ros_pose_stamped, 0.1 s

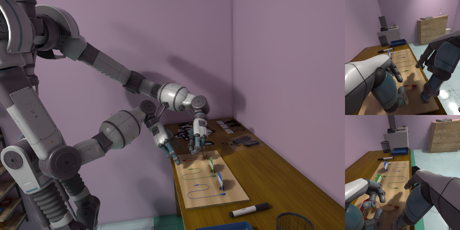R 550 52 54, 57 9 -82, -2 -99 -12, 75, tips 21 -6 154, 22 124 154, 9 54 93. L 615 75 37, -34 -21 -92, -31 95 -10, 5, tips 24 -40 133, 26 -77 135, 9 -54 93. Base. Camera 622 -949 535, -8 96 -28, 99 6 -8
right_pose: {position: {x: 0.5496, y: 0.0518, z: 0.0536}, orientation: {x: -0.953, y: 0.026, z: -0.297, w: 0.054}}
right_gripper: {position: 0.0746}
right_thumb: {thumb_x: 0.0214, thumb_y: -0.0056, thumb_z: 0.1535}
right_index: {index_x: 0.0216, index_y: 0.1245, index_z: 0.1544}
right_middle: {middle_x: 0.0087, middle_y: 0.0543, middle_z: 0.0927}
left_pose: {position: {x: 0.6153, y: 0.0753, z: 0.0373}, orientation: {x: 0.145, y: -0.969, z: 0.080, w: 0.186}}
left_gripper: {position: 0.0051}
left_thumb: {thumb_x: 0.0240, thumb_y: -0.0400, thumb_z: 0.1330}
left_index: {index_x: 0.0263, index_y: -0.0766, index_z: 0.1354}
left_middle: {middle_x: 0.0090, middle_y: -0.0543, middle_z: 0.0926}
base: {forward: 0.0000, left: 0.0000, turn_left: 0.000}

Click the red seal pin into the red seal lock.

right_pose: {position: {x: 0.5522, y: 0.0528, z: 0.0506}, orientation: {x: -0.953, y: 0.026, z: -0.297, w: 0.054}}
right_gripper: {position: 0.0626}
right_thumb: {thumb_x: 0.0214, thumb_y: 0.0044, thumb_z: 0.1535}
right_index: {index_x: 0.0216, index_y: 0.1155, index_z: 0.1544}
right_middle: {middle_x: 0.0087, middle_y: 0.0543, middle_z: 0.0928}
left_pose: {position: {x: 0.6162, y: 0.0746, z: 0.0374}, orientation: {x: 0.143, y: -0.968, z: 0.089, w: 0.187}}
left_gripper: {position: 0.0053}
left_thumb: {thumb_x: 0.0240, thumb_y: -0.0401, thumb_z: 0.1330}
left_index: {index_x: 0.0257, index_y: -0.0768, index_z: 0.1351}
left_middle: {middle_x: 0.0090, middle_y: -0.0543, middle_z: 0.0927}
base: {forward: 0.0000, left: -0.0002, turn_left: 0.000}
